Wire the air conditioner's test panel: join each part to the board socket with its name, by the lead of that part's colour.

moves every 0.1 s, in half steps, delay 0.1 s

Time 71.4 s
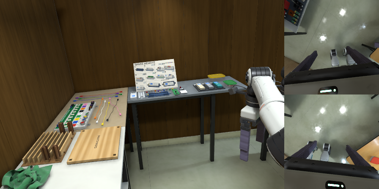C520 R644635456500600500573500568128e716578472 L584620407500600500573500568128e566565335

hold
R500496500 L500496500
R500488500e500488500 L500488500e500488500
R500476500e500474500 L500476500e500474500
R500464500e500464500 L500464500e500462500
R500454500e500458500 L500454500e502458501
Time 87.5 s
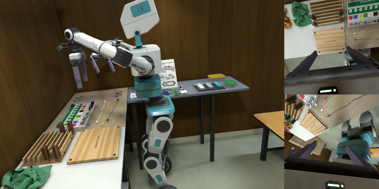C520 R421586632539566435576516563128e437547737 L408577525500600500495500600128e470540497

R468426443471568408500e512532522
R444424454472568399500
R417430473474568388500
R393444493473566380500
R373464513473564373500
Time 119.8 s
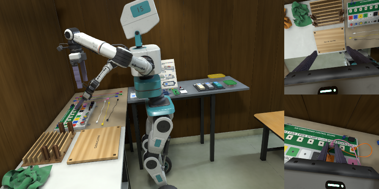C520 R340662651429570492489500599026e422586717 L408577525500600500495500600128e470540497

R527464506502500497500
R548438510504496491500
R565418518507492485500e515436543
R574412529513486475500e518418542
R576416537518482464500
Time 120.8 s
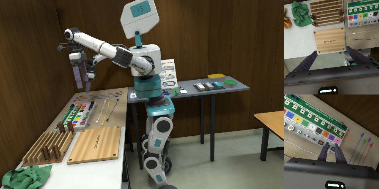C520 R367633667472596501459487590026e427560729 L408577525500600500495500600128e470540497

R546502573531474437500
R553518580531482441500
R556532586530488446500
R559550590529496452500e482528472
R559564586529502459500e487540480
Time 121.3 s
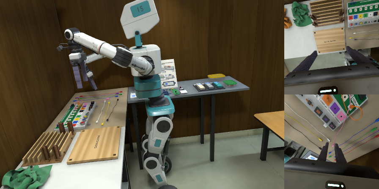C520 R382636690529591530435496576026e419563716 L408577525500600500495500600128e470540497

R554576578526504464500e491554485
R549584567521502471500e490564482
R536580547513500480500e495556485
R525568528508498488500
R514544516
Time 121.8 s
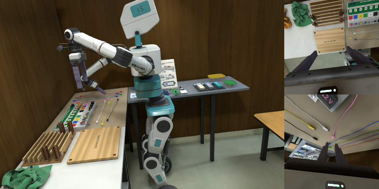C520 R394655707552573544436500577026e418575713 L407577525500600500495500600128e470540497

R506522506501500498500
R502508501
hold
R498500499
hold
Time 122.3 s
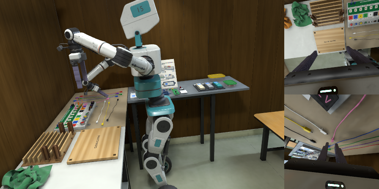C520 R396662709554571545436500577026e418579712 L408577525500600500495500600128e470540497

hold
hold
R504514505
R508528510503500499500
R506526509
R503516502500500500484
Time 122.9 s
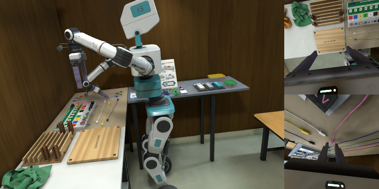C520 R397665710554570546436500577026e418581712 L408577525500600500495500600128e470540497

R500508500
hold
hold
hold
hold
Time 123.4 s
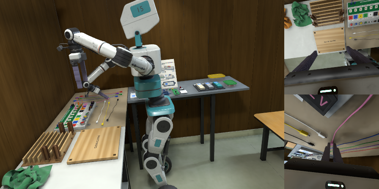C520 R397667710554571546436500577011e418583711 L408577525500600500495500600128e470540497

R500502500
R500512500
R500522500500498500494
R502522501
hold
hold
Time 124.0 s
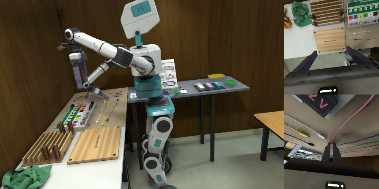C520 R397667710554570546435499576010e418584710 L408577525500600500495500600128e470540497

hold
R498504496497500505500
R492480490492502512500
R477440480485504526500e515434557
R464408472480506539500e526412574
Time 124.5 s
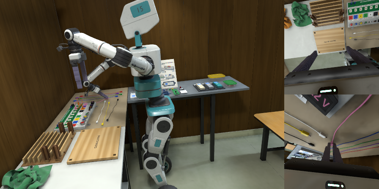C520 R396664709550575544436498577010e419581713 L407577525500600500495500600128e470541497

R454402464475506550500e544418583
R448412462470508557500e557434585
R442424458467508562500
R440438452464508563500
R432452447463508562500
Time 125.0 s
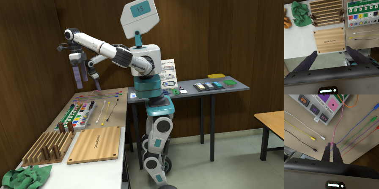C520 R382641698505598518445487583010e431562734 L408577525500600500495500600128e470540497

R427472443459510559500
R423496439457510560500
R423516439458508558500
R431548444461506553500
R444576454466506545500e512554508
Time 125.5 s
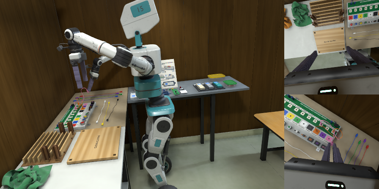C520 R362638683452586484459494591010e444567747 L408577525500600500495500600128e470540497

R469586471476504530500
R488580485487500516500
R496558495496500507500
R500532500
hold
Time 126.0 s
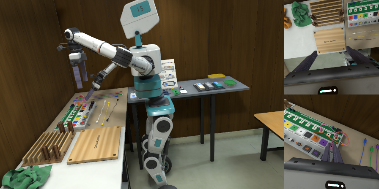C520 R356656677436572473461500592010e446579747 L408577525500600500495500600128e470540497

R502506501
hold
R500502500
hold
hold
R497508501
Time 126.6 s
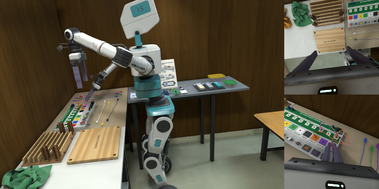C520 R356657677436572473462500592010e445580747 L408577525500600500495500600128e470540497

R496514502
R496516502
R497514501
R500516500
R503518502501500498500
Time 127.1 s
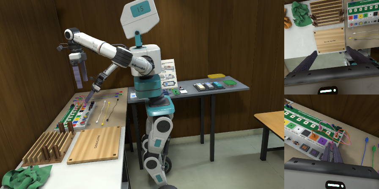C520 R355660677436572473462500592010e445581746 L408577525500600500495500600128e470540497

R505524503502502497500
R507532504503502495500
R509540508504502491500
R511548509505502489500
R511544509505502489500
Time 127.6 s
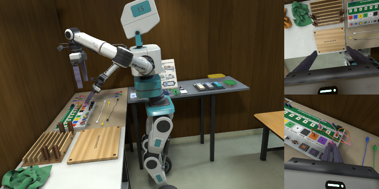C520 R355662677435571474462499593010e445583746 L408577525500600500495500600128e470540497

hold
hold
R507522504502500494500
R502506501501500498516
R500502500500500500500
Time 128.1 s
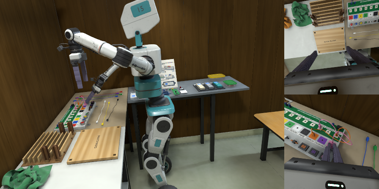C520 R355662677435571474462499592010e445584746 L408577525500600500495500600128e470540497

hold
hold
hold
hold
R502498501
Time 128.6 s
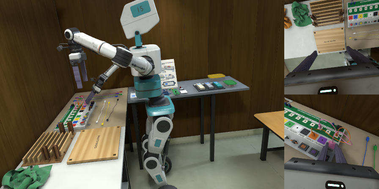C520 R355662677435571474462499592026e445584746 L408577525500600500495500600128e470540497

R511484505501500498500e505480508
R525464509504498498500
R544438517508494495500
R560420525515490491500
R569414526526482481500
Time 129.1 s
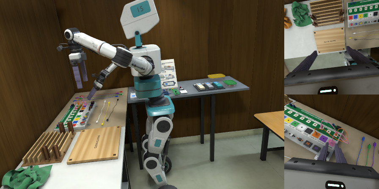C520 R362652680437574475459496591026e449578750 L408577525500600500495500600128e470540497

R571420522538474474500
R563442517548466467500
R551466514555462462500
R541486510559460460500
R538500508562458459500e410456425
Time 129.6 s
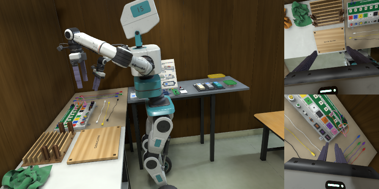C520 R378636686464593496432477570026e448565750 L408577525500600500495500600128e470540497

R536512507562458459500
R535522508561460461500
R535536508560460462500
R535546508558462461500
R532560513554464464500
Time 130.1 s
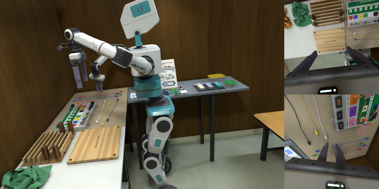C520 R388642688492590543405481524026e426558727 L408577525500600500495500600128e470540497

R528572516548466469500
R520572517536474478500e469548426
R509564515523484486500
R502544511
R500524507504498498500
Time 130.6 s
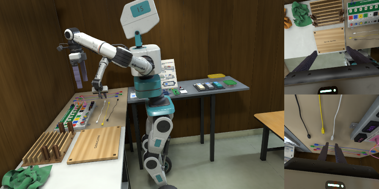C520 R394660692498571571400500497026e415570705 L408577525500600500495500600128e470540497

R501508503
hold
hold
R499516509497500501500
R499532516
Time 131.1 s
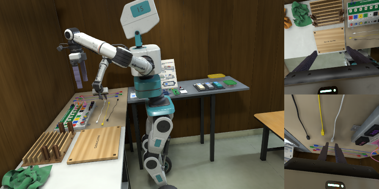C520 R394663693498571571400500497026e415572704 L408577525500600500495500600128e470540497

R500540512
R500534504499500502480
R501520498
hold
hold
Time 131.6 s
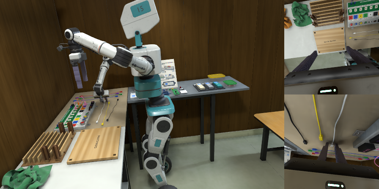C520 R394669695498571571400500497012e415576704 L408577525500600500495500600128e470540497

hold
hold
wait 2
R494486501494500501500
R491462499491504503500
R485424497480514509500e516438553 Le500500500
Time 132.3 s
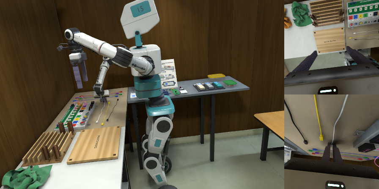C520 R393667695497572569400499497010e416573707 L407577525500600500495500600128e470540497

R478398498468522513500e529422573
R466390494455530514500
R456396491448534519500
R444414480444538524500
R431432470443540530500
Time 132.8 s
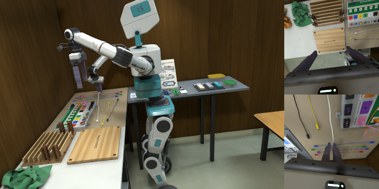C520 R386643693499591542403490521010e425559725 L408577525500600500495500600128e470540497

R418456457444542535500
R412474448445542538500e528510535
R409492441446542539500e518518524
R405506437450544541500
R405524434451544542500
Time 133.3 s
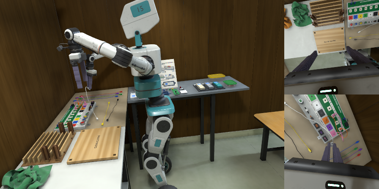C520 R362632679472596492428484567010e434561738 L408577525500600500495500600128e470540497

R410542437452540541500
R421566445457536537500
R439586454463530531500
R464592467474518521500
R484582480485510512500e495556485
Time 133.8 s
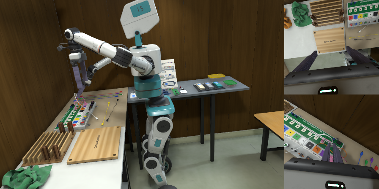C520 R341647665438574474459497591010e432579735 L408577525500600500495500600128e470540497

R497556491492504505500
R502532494
R503514499500500500500
hold
hold
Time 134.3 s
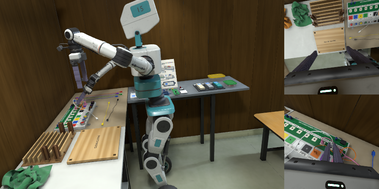C520 R339657664435571472462500592010e432583734 L408577525500600500495500600128e470540497

hold
R501508498
R501516498
R500518500
R500516500
R502516501503500499500
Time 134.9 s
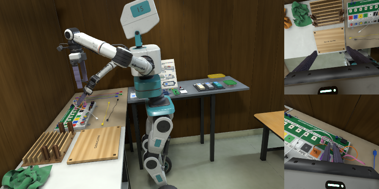C520 R340660664435571473461500592010e432585733 L408577525500600500495500600128e470540497

R502520501
R505528503502502497500
R507536504503502492500
R510544507504500491500
R512552508505500489500
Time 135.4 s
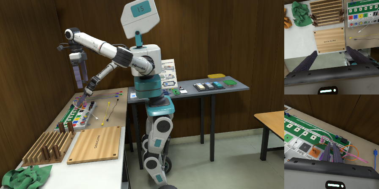C520 R339661664434570473462499592010e432587733 L408577525500600500495500600128e470540497

R512552508
hold
hold
R507524504502500494500
R501506498501500498516
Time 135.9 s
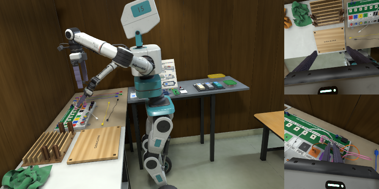C520 R339663664434570473462499592010e432587733 L408577525500600500495500600128e470540497

R499502497500500500500
hold
hold
hold
hold
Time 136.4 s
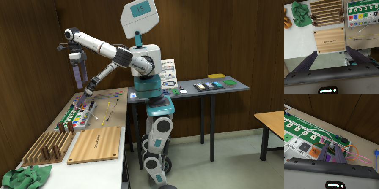C520 R339662664434570473462500592026e432588733 L408577525500600500495500600128e470540497

R502500501
R514486504501500498500
R528466508500502496500e512472522
R548434514498506492500e521454535
R567414510497508486500e530446543
R580406497495512478500e523446531
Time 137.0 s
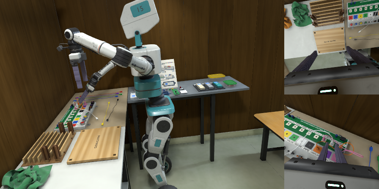C520 R347652666436572474464502593026e435582738 L408577525500600500495500600128e470540497

R585408479493518467500e503444509
R580424454490524456500
R573444428490530446500
R562466411488534437500
R554482402485536435500
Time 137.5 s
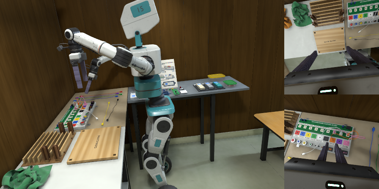C520 R369632652467592479494520598026e429568732 L408577525500600500495500600128e470540497

R549498398485538435500
R547510402485540435500e450510411 Le500498500
R544524409482544436500e465524425
R541534417480546439500
R540550423479548441500
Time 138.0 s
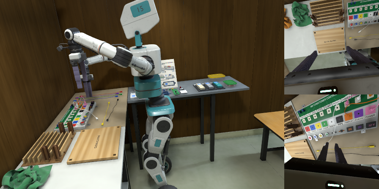C520 R381634629510595469541524588026e418570713 L408577525500600500495500600128e470540497

R538562427480550442500
R534576432481546445500
R530584439483540453500
R523578453488530466500
R517566470492520478500e509548479
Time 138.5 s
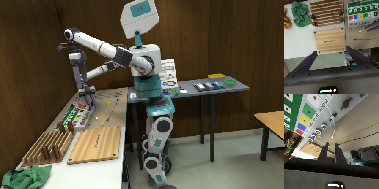C520 R391655609537574444582503558026e418593701 L407577525500600500495500600128e470540497

R510544485495510490500e507526490
R504524493
R501508498500500500500
R500504500
hold
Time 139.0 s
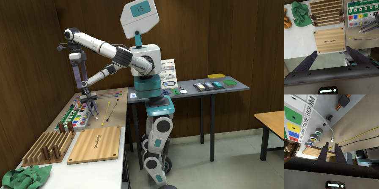C520 R392662607538571440584500554026e419597699 L408577525500600500495500600128e470540497

hold
hold
R503514495
R506526487
R505526489500502500500
R502516497500502500484
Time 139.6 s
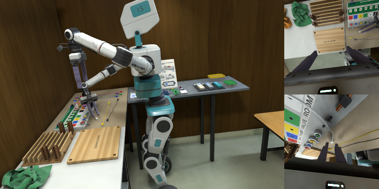C520 R393665606538571441584500554026e419598697 L408577525500600500495500600128e470540497

hold
R499502502
hold
hold
hold
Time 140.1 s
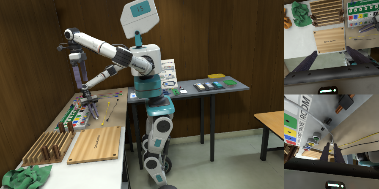C520 R393667606538571440585500553011e419600697 L408577525500600500495500600128e470540497

R500502500
R500512500
R500522500500500500494
R500520500
hold
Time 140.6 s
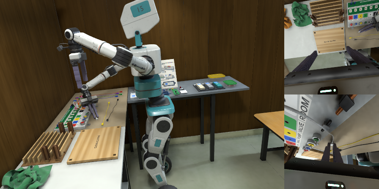C520 R393667606538570440585500553010e420600696 L408577525500600500495500600128e470540497

hold
hold
hold
R498502503504498505500
R496480507506496509500
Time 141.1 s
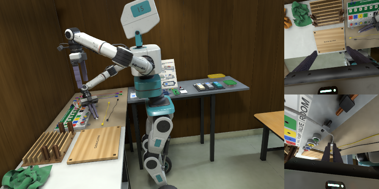C520 R393667606538571440584501554010e419600696 L408577525500600500495500600128e470540497

R489438514508488517500
R487404520512480526500e477424521
R487398525516470539500e476410515
R485408526520462546500e484408511
R479422529525458554500e487410501
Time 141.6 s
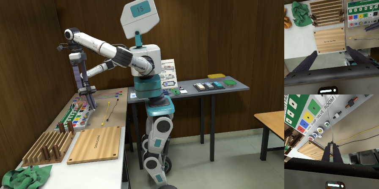C520 R389646611525587457568516572010e415581702 L408577525500600500495500600128e470540497

R473434530527456558500e494416501
R463452531526458560500e499430502
R450468530526462562500e502440501
R439486532526468562500
R430498531526470562500
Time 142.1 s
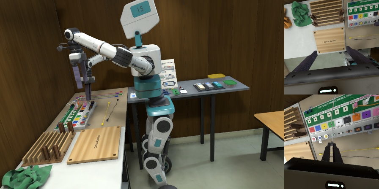C520 R379634619486597481528522593010e414565702 L408577525500600500495500600128e470540497

R424518532526472562500
R424532529525472561500
R433556526521476556500e498520496
R447576520517480547500
R466578512513484532500
